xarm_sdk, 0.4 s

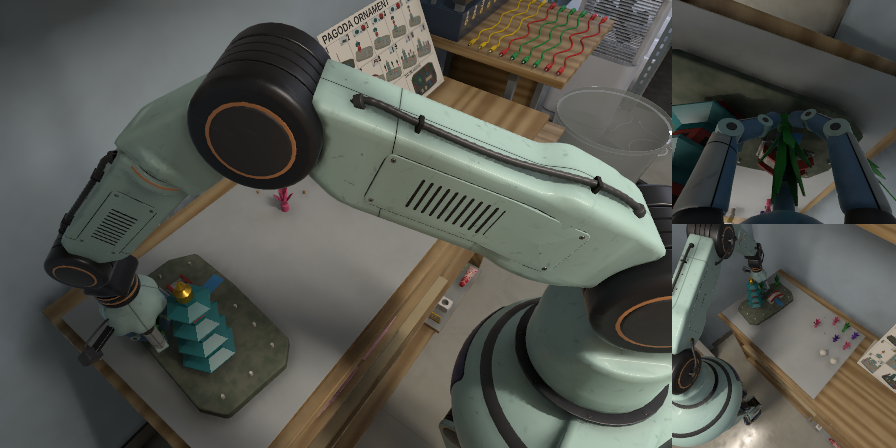R 537 269 821, 2 -8 -100, 97 -24 4, 12, tips 0 -13 145, 13 7 146, -13 7 146. Base. Camera 73 374 1516, 40 -52 -75, -79 -61 0
arm.set_servo_cartesian([536.9, 268.9, 820.9, 177.6, 4.2, 76.0])
arm.set_gripper_position(72)
arm.move_thumb(0.0, -12.8, 145.4)
arm.move_index(12.6, 7.2, 145.7)
arm.move_middle(-13.0, 6.9, 145.6)
base.move(0.0, 0.0, 0.0)

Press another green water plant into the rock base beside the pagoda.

arm.set_servo_cartesian([536.7, 269.3, 814.7, 178.2, 3.2, 75.5])
arm.set_gripper_position(2)
arm.move_thumb(0.0, -2.3, 139.8)
arm.move_index(-3.4, 0.2, 136.7)
arm.move_middle(3.0, -0.1, 137.6)
